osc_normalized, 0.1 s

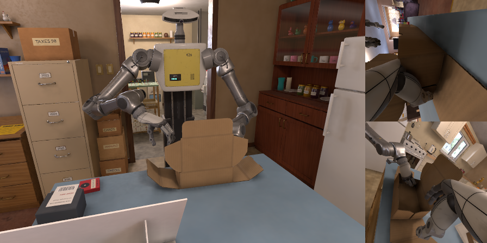R 542 -170 171, 8 18 -98, 51 84 19, 70, tips 12 9 134, 24 99 135, 6 91 135, -12 93 131. L 612 112 22, 78 4 -63, -3 100 2, 0, tips 16 -37 135, 23 -51 135, 7 -53 134, -12 -53 131. Base. Camera 1403 -227 542, -94 16 -31, 18 98 -2

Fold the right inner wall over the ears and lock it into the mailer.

[0.018, -0.042, -0.005, 0.035, -0.015, 0.072, -0.05, 0.003, 0.008, 0.000, 0.000, -0.026, -0.002, 0.000, 0.014, -0.002, 0.000, 0.011, 0.000, 0.000, 0.000, 0.000, 0.000, 0.000, 0.000, 1.00, 0.000, 0.000, 0.000, 0.000, 0.000, 0.000, 0.000, 0.000, 0.000, 0.000, 0.000, 0.000, 0.000, 0.000, 0.000]
